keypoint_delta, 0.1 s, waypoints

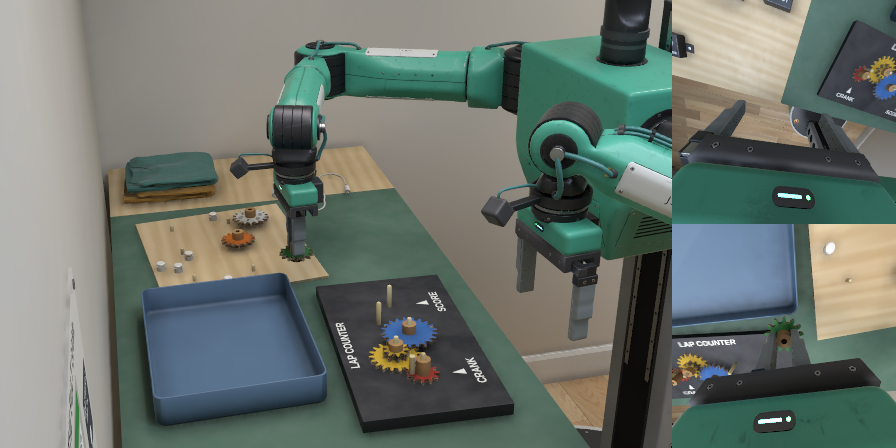R -76 715 1468, -1 100 0, -30 -1 95, 20. L 249 573 1003, 0 100 0, -33 0 95, 110. Base. Camera 1630, -1 42 91, 100 1 0

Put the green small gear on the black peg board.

R562491455494500519506501480 L500500500500500500500500500
